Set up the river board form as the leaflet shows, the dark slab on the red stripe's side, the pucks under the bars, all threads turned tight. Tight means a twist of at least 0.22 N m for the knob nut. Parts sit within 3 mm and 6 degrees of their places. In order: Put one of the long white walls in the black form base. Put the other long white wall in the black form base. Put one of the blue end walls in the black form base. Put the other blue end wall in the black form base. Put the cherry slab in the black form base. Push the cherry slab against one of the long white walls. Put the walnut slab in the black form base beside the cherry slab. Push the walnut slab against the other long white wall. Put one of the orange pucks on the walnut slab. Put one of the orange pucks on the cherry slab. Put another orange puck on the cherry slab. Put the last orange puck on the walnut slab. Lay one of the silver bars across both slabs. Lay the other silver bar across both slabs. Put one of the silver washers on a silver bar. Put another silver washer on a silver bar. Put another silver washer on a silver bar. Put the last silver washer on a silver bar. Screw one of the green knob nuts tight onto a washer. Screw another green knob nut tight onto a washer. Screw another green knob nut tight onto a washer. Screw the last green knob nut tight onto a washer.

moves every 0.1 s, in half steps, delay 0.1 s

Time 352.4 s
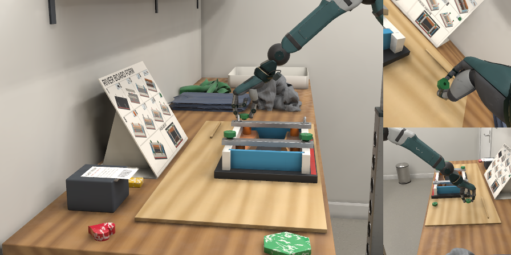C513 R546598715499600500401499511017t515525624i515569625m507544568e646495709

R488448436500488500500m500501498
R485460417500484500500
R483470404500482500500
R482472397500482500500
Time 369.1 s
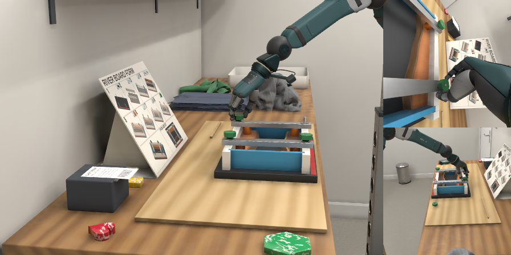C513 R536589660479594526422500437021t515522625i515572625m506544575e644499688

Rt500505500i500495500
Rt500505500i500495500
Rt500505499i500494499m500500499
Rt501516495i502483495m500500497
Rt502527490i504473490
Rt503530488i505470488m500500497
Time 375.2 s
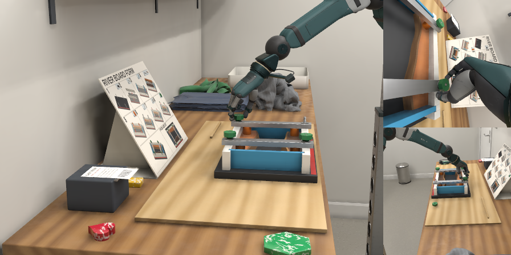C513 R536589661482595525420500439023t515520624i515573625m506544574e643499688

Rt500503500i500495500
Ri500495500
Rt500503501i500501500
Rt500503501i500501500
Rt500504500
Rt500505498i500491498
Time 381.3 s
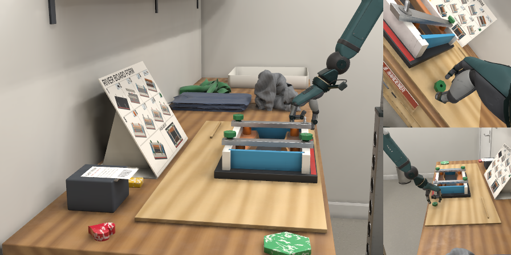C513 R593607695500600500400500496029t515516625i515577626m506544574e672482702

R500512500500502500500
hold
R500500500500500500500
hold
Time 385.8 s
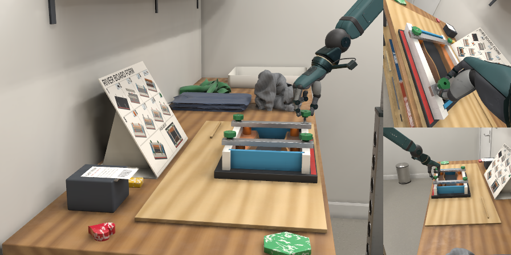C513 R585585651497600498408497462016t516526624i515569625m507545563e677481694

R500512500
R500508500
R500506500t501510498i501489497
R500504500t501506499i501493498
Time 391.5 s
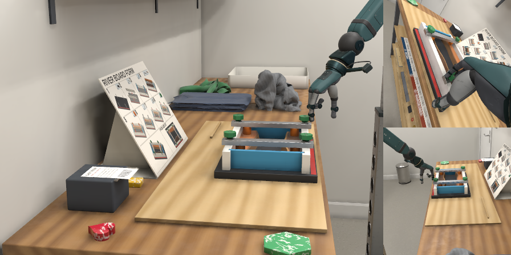C513 R597588652500600500409500458048t515500624i518583627m507543574e683480696

R493498502i499510498
Ri498507498
hold
R498500499i497501500
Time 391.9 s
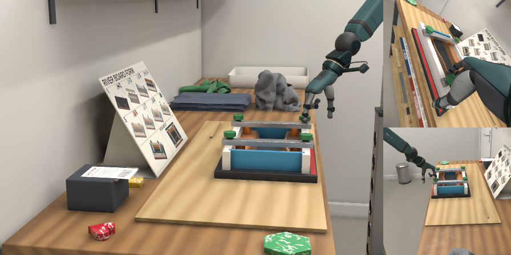C513 R594588651500600500409500458054t515500624i517596625m507543574e681480695

Ri498497501
Ri499496501
hold
Ri500497500
hold
Ri500497500
R497500503500502500500i500496501
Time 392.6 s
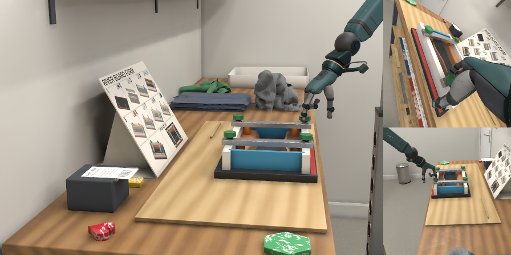C513 R594588651500600500409500458054t515500624i515595625m507543574e681480695

R488500510500504500500
R480500520500506500500i500496501
R486502531500508500500
R499500536500508500500
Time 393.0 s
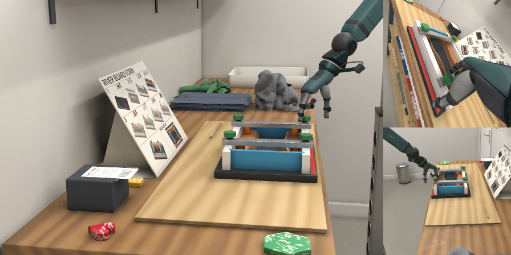C513 R591588653500600500408500461054t515500624i516594626m507543574e680480695

R516500536500506500500
R528500528500504500500i499493500
R537500514500500500500i500491501
R543500499500496500500i502489501
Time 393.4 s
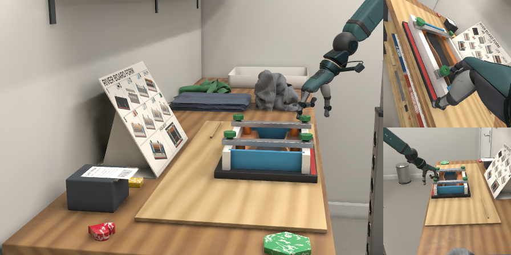C513 R594588659499600499406499465055t515500624i512597624m507543574e683479697

R538500480500492500500i504491502
R526502465500488500500i504496501
R505502459501488498500i502502500
R485500460501492498500i500505500
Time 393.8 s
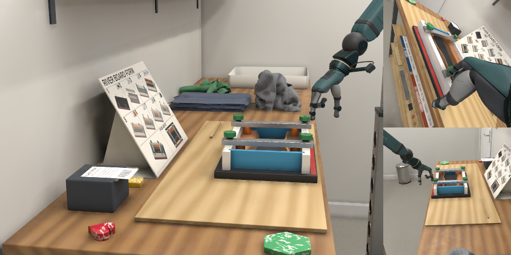C513 R601589655499600500409499459050t515500624i516587626m507543574e687479698

R468500471
R459500489500502500500i499504500
R462500509499506502500
R472500523499508502500
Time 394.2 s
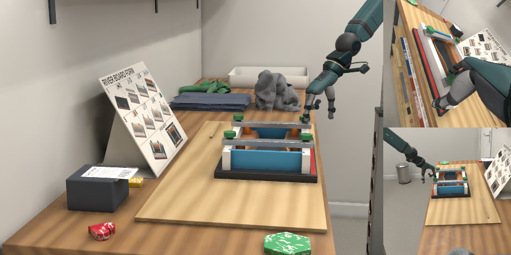C513 R594589651500600500409500458053t515500624i516593626m507543574e681480695

R486500531500508500500
R498500538500508500500
R515500534500506500500i499498500
R528500528500504500500i499496500
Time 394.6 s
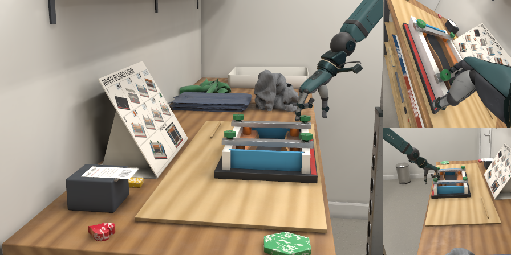C513 R591589657500600500407499463055t515500624i515597625m507543574e680480696

R537500514500500500500i500493500
R541498499500496500500i501491501
R538500480500492500500i503492501
R529500464500488500500i504495501
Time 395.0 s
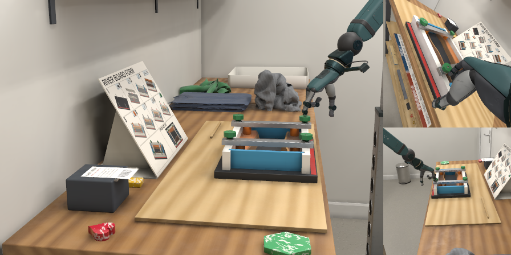C513 R598588660500600499407499464052t515500624i512591624m507543574e686479698

R506502455500488500500i504500501
R485502456500490500500i502503501
R468500471500496500500i500505500
R459500489500502500500
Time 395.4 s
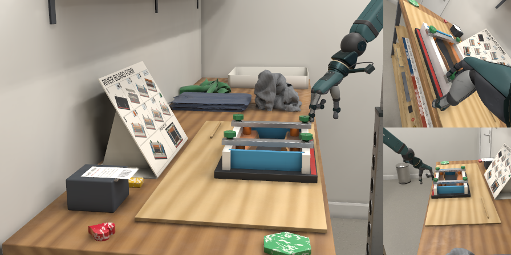C513 R598589651499600500410499457052t515500624i516590626m507543574e685479697

R463500507500506500500
R472500522500508500500i499502500
R485498533500508500500
R498500538500508500500i499500500
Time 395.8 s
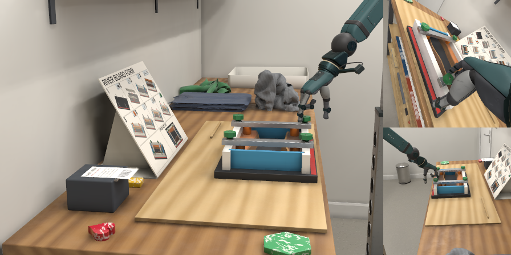C513 R591589653500600500408500461054t515500624i516595625m507543574e679480695

R515500534500506500500i499498500
R529500526500504500500i499496500
R537500514500500500500i500493501
R541500499500496500500i501491502
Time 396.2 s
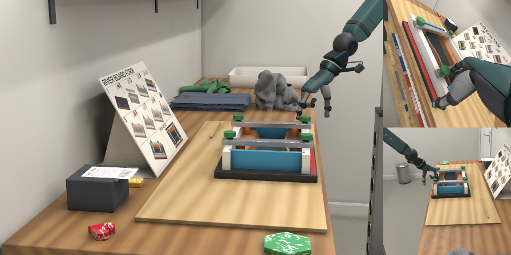C513 R594589660500600500406500465056t515500624i513599624m507543574e683480697

R538500480500490500500i503492502
R527500463500488500500i504495501
R505500455500488500500i504500500
R484500458500492500500i501502500
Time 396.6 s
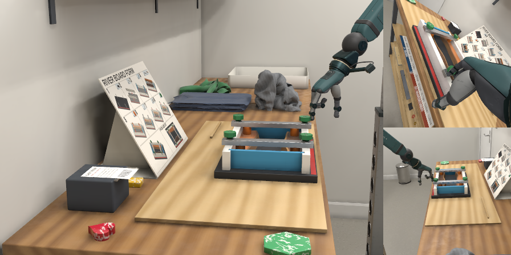C513 R601589655499600500409499459051t515500624i515589626m507543574e687479698

R468500471i500505500
R459500489500502500500
R462500509500506500500i499504499
R472500523500508500500
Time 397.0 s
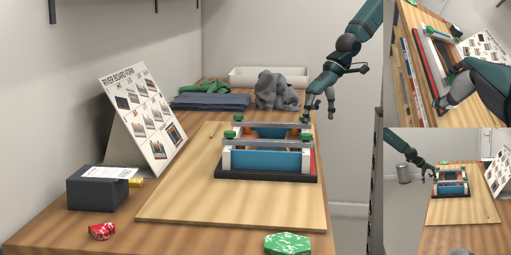C513 R594589651500600500409500458053t515500624i516593626m507543574e681480695

R485498533500508500500
R499500536500508500500i499499500
R515500534500506500500i499498500
R526500527500504500500i499496501
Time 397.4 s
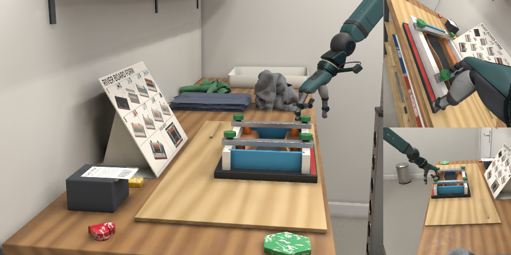C513 R591589657500600500407500464056t515500624i515598624m507543574e680480696

R521500517i500493501
Ri501492502
Ri502492501
Ri502494501
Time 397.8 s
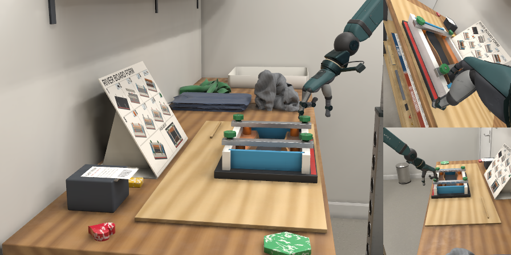C513 R594589660500600500406500465054t515500624i513595625m507543574e683479697

Rt500506500i502491500
R496500505506494502500t500513500i501486500
R488502510509490504500
R479502505509490504500t500512500
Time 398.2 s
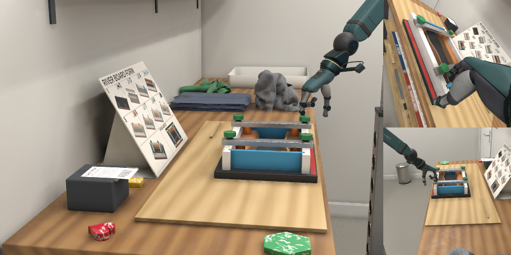C513 R594589661499600502407500463040t515508624i515583625m507543574e683479697

R472500494507490503500t500504500i500495500
R472498485505490504500t500503500i500496500
R477500483503492503500t500502500
R480500480504492501500t500499500i501500500
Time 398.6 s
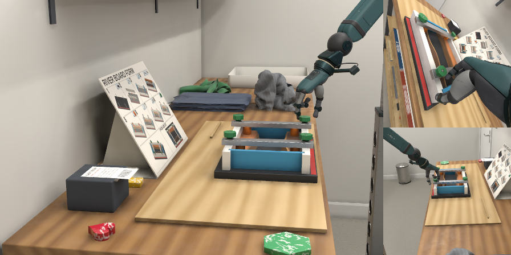C513 R588589660496600507410499456030t515515624i515577625m507543574e679480696

R483500476504492501500t501507499i501493499m500500499
R488500474502492501500t500502500i500499500m499500500
R493500474501492503500t501508499i501493499m500500499
R497500473501492503500t500499501i500503501m500501500
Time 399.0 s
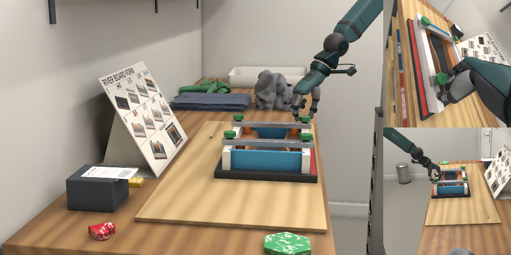C513 R585589655495599509413500451024t515519624i515573625m506543574e675481694

R499498474502492501500
R502500484502494501500i499504501m500500501
Rt500499500
hold
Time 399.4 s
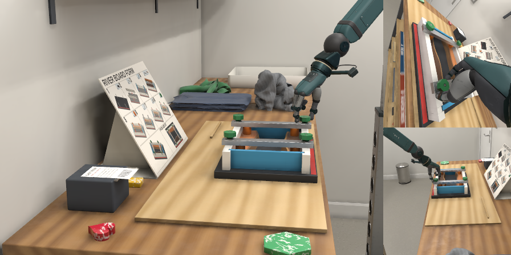C513 R584589651493599510416500446026t515518625i515575626m506544574e674482692

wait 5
Rt500506500i500494500
hold
Rt500506500i500494500
Rt500502500i500494500
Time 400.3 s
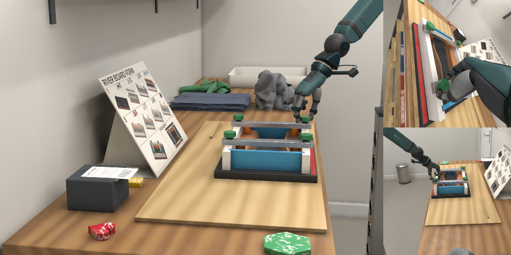C513 R585589651493599510416500446020t515522625i515571626m506543575e674482692

Rt500500499i500494500
Ri500494500
Rt501507499i501494499
Rt501519496i502483495m500500497
Rt503530491i505473489
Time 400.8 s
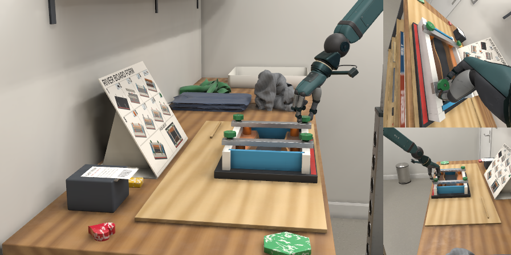C513 R585589651493599510416499446017t515523624i515566626m506543574e674482692

Rt503532489i505470487m500500497
R502500501494508498500t503533488i504469486m500500497
R504500501488520493500t506532488m500500497
R502500505483530489500t508532489m500500497
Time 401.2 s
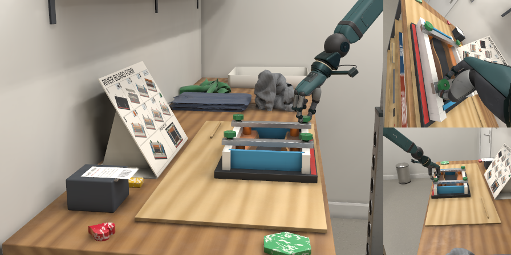C513 R585589651495600507413499450014t511525624i518565626m507543570e674482692

R500500506481534488500t509532489m500500497
R502500507480534490500
R502500507479532494500m500500497
R502500505476532495500
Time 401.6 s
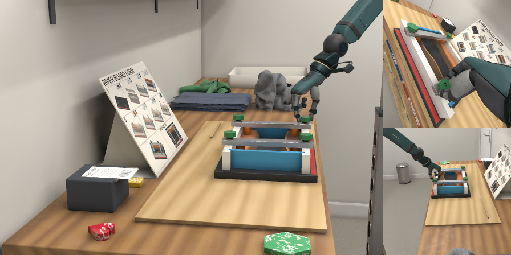C513 R585589651502600492404500472014t513526624i516566626m507544567e674482693

R502500505476534495500m500500497
R504502506475534497500
R504502506473534498500
R504502506472532500500t507531489i505469487m500501499
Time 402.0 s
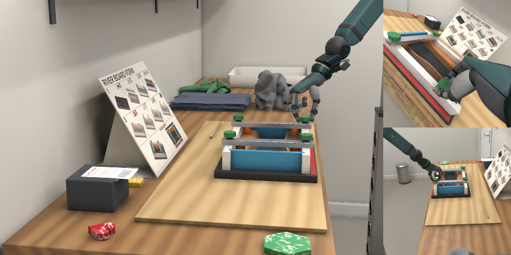C513 R585589651501596474400500496014t514526624i515566626m507544564e675482694

R504502506471532502500
R505502504476526501500
R504502501487514501500
hold
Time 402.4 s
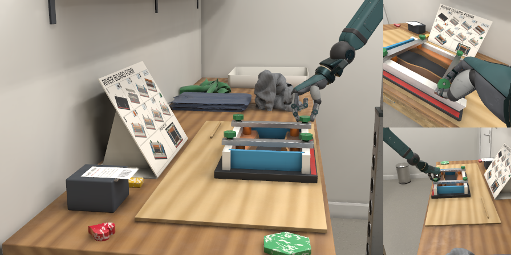C513 R585589652493590457401500517014t515526624i515566626m507544563e676481695

hold
Rt505523492i504476491
Rt502508498i501491498
Rt500499500i500501500
Rt499497500i499503500
Rt500495500i500504500
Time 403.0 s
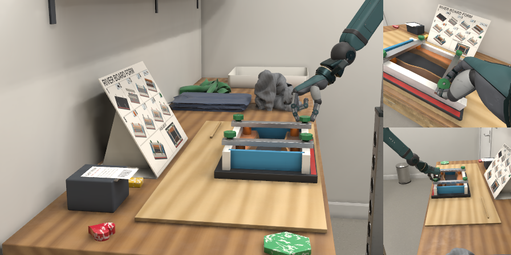C513 R585589652492590456402500517017t515525624i516568626m507544563e676481695

Rt500491500i500509499m500499505
R500500500t500493500m500500506
Rt500497500i500504499m500500506
R500500500502498501500m500500506
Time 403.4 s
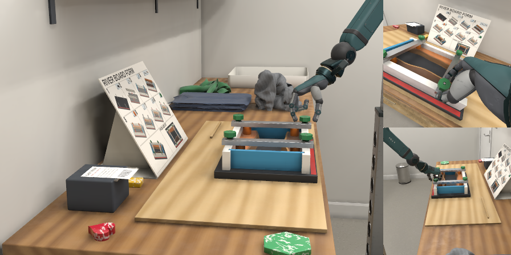C513 R585589652492590456402500517028t515517624i516577625m507544568e676481695

R501498498508490501500m500499505
R499498497517482500500
R498498495527470502500
R497498492533460502500
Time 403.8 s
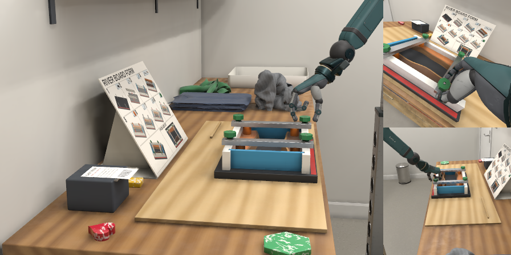C513 R585589652496593464400498507027t515518624i516576625m507543573e676481695

R498498493538456502500
R498498493540452502500m500500501
R501498492538448508500
R503498493535448514500
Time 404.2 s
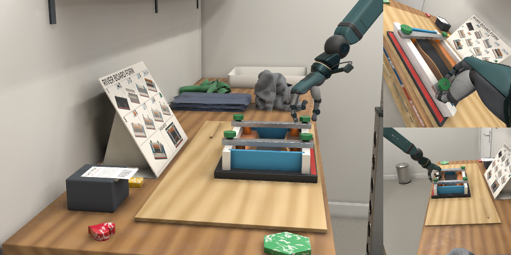C513 R585589651501600492404499473027t515518624i516576625m507543574e675482693

R505498493532448517500
R505500493531448518500
R507502494530450522500
R506502496528452528500
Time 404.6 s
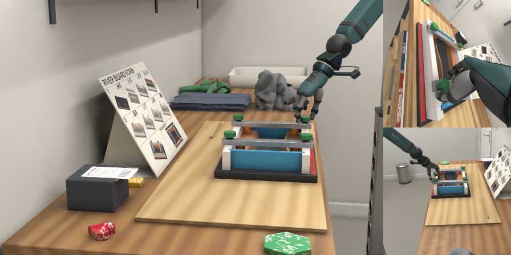C513 R585589651487598515422499438027t515518624i516576625m507543574e675482693

R508502497526456532500
R508502497524458533500
R507504498520464531500
R507504498519470529500
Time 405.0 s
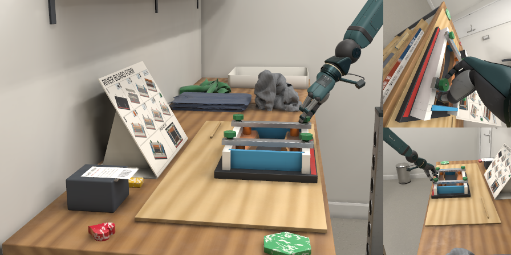C513 R586589651458588524447497415027t515518624i516576625m507543574e677481693

R504502500517476524500
R503502499514482518500
R503502499506490511500
hold
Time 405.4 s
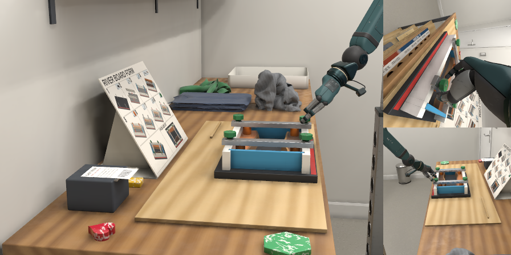C513 R586589651441577525462500408027t515518624i516576625m507543574e678481693

R500500500500500500500
hold
Rt500505500i500496500
hold
hold
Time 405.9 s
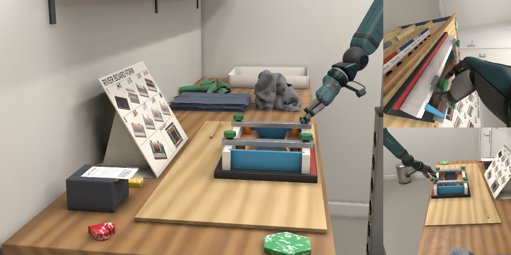C513 R586589651440576524462500407024t515520624i516574625m507543574e678481692

Rt500504500i500497500
Rt500504500i500497500
hold
Rt500499500i500497501
hold
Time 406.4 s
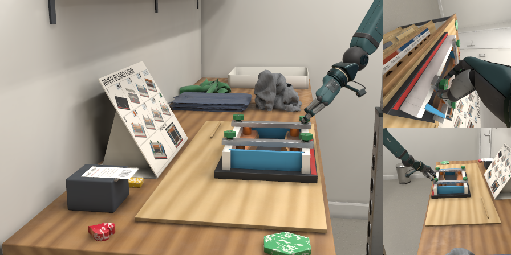C513 R586589651440576524462500407018t515524624i516570625m507543574e678481692

Ri500496500
Rt500507499i500494499m500500499
Rt502519496i502483495m500500497
Rt502523494i503479493
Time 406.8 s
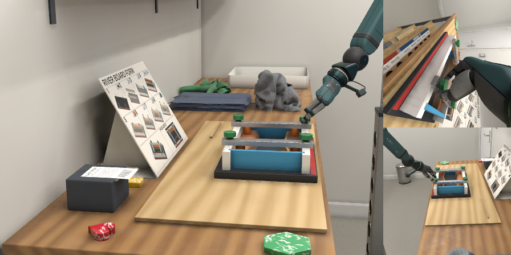C513 R586589651440576524462500407016t515524624i516568626m507543574e678481692

R499500502499502497500m500500497
R497498501493512485500t502524493i503478493m500500497
R493496502486524469500i502477492m500500497
R493496502483532466500t503525492m500500497
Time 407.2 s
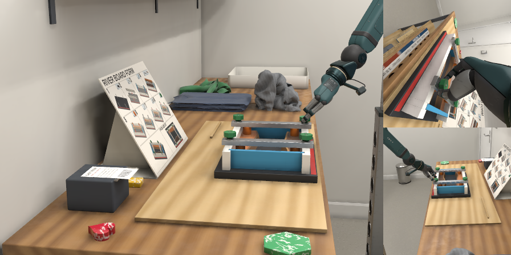C513 R586589651448582525456500410014t515526624i517567625m507543570e678481693

R493498502482534469500i503476491m500500497
R493498502482534474500t503528490i505473490m500500497
R493498502481532476500t503529489i505472489m500500497
R495498502482532480500t503530489i504471488m500500497
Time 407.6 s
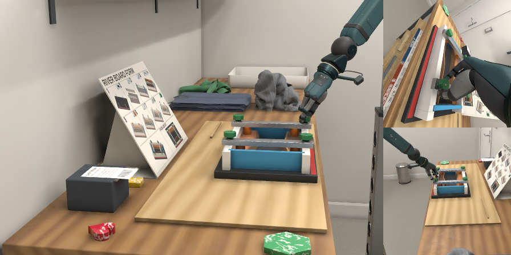C513 R585589651474594522436500423014t515526624i516567625m507543566e676481692

R495498502481532482500m500501498
R497500503480532484500m500501498
R497500503482532487500t505531489i502471488m500501499
R496500505482532487500m500501499
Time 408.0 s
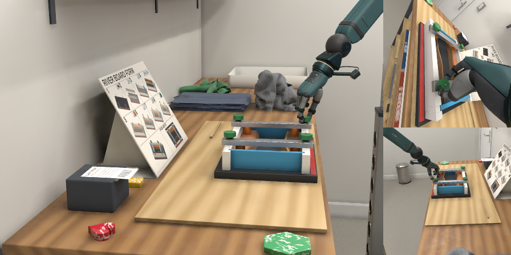C513 R585589651491599513419500441014t513527624i519567625m507544563e675482692

R496500505483530489500
R499500504488520493500
hold
hold
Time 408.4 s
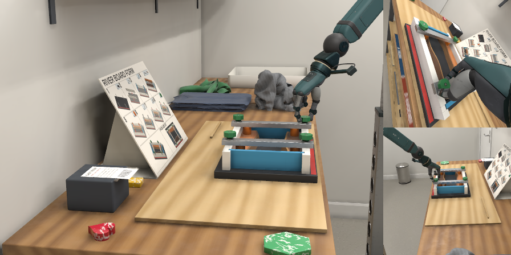C513 R585589651499600503410500456014t515526624i515567625m507545563e674482693

R499500502493512497500
R499500504483526494500
R500500506479532492500
R500500506477534493500
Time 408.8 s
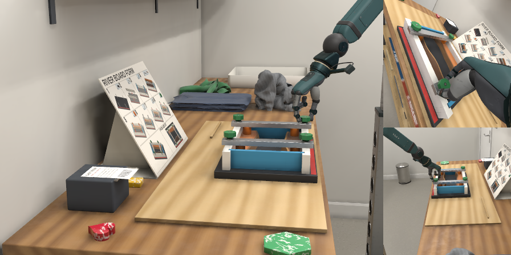C513 R585589651502600495405500468014t515526624i515567625m507545563e674482693

R500500504476534495500
R500500504475532497500
R502502505475532499500
R502502507474532501500
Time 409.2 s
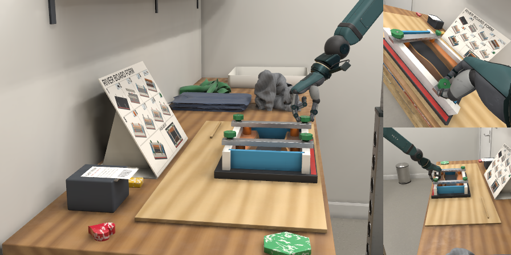C513 R585589651502597477400500492014t515527624i515567625m507545563e675482694

R502502505472532500500
R502502505471530502500
R502502505482520502500
hold
